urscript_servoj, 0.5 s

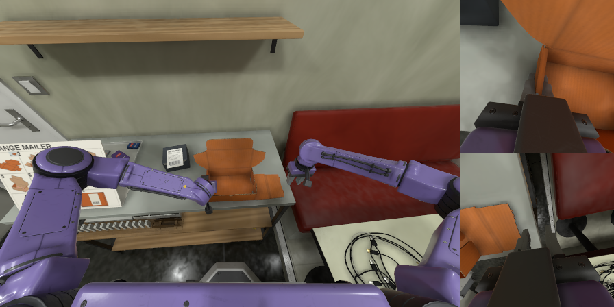R joints 97 58 62 102 -68 -81 64, 491 -291 44, 0 -1 -100, 4 -100 0, 32. L joints 94 33 54 118 -123 -78 133, 489 105 22, 60 3 -80, 5 -100 0, 13. Torso joints 812. Base. Camera 126 -1 664, 65 0 -76, 0 -100 0
servoj([1.6993, 1.0168, 1.0877, 1.7812, -1.1781, -1.4186, 1.1179]) # right
rq_move(167) # right
servoj([1.6438, 0.5674, 0.9425, 2.0582, -2.1447, -1.3564, 2.3185]) # left
rq_move(219) # left
set_torso([0.812])
set_base([0.000, 0.000, 0.0000])

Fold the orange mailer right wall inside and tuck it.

servoj([1.6349, 0.9570, 1.0721, 1.7097, -1.2193, -1.3262, 1.0638]) # right
rq_move(102) # right
servoj([1.6285, 0.5672, 0.9285, 2.0555, -2.1916, -1.3633, 2.3389]) # left
rq_move(244) # left
set_base([0.000, 0.000, -0.0001])
